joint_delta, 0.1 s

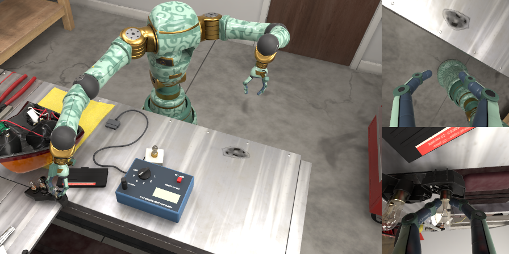R joints 85 59 -55 42 55 -69 -64, 510 -565 48, 37 -37 -85, 71 70 0, 8, tips 0 -10 96, 0 9 96. L joints 111 41 -76 91 -79 98 -56, 461 119 172, 12 -19 -97, -35 -93 14, 33, tips 0 22 97, 0 -22 96. Torso joints 232. Camera 1151 -484 919, -61 33 -72, 43 90 5

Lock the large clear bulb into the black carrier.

R491500501499502507501492t500526481i500466470 L500500500500500500500501t500500500i500500501
